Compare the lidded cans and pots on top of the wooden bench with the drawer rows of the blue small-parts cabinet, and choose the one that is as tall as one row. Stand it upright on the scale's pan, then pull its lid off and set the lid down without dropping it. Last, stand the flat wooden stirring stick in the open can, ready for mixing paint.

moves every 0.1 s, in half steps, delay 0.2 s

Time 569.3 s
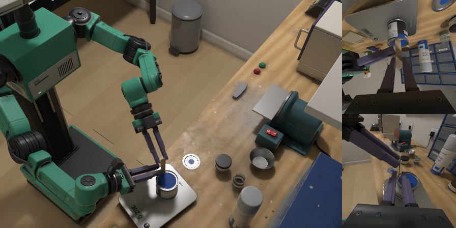C551 R505741389583531546549500413011e398736403 L506733391540556427587501549017e478721504

R516504512
R508502509
hold
hold
hold
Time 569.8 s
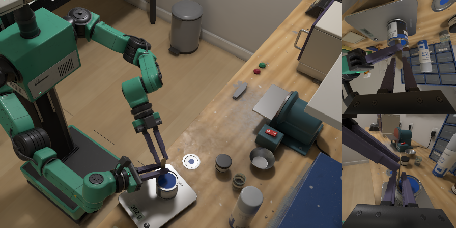C551 R509743391583531546548500413011e401734405 L506733391540556427587501549017e478721504

hold
hold
R498496503
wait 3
L499498502498500499509
L497498500
hold
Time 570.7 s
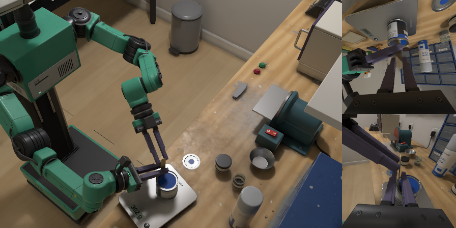C551 R509742391583531546548500412011e400734405 L506733391540555427587501549017e478721504

hold
L498498503
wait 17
L497498500
hold
hold
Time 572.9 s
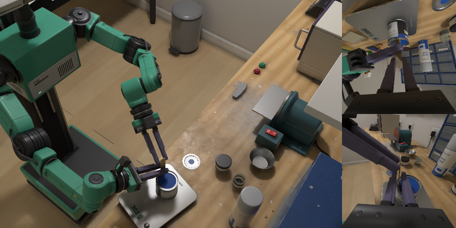C551 R509742391583531546548500412011e400734405 L506733390540555427587501549017e478721504

hold
L498498503500500500510
L498498503500500500506
hold
hold
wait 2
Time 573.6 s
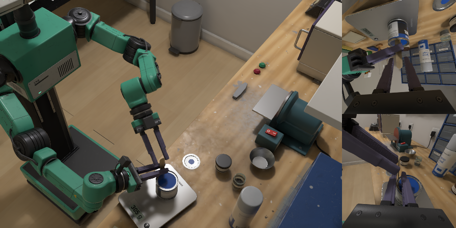C551 R509742391583531546548500412011e400734405 L505733390540555427587501549023e478721504

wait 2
L494492511500500500513
L489484522
L483474532
R496496505 L479466539
L476460542
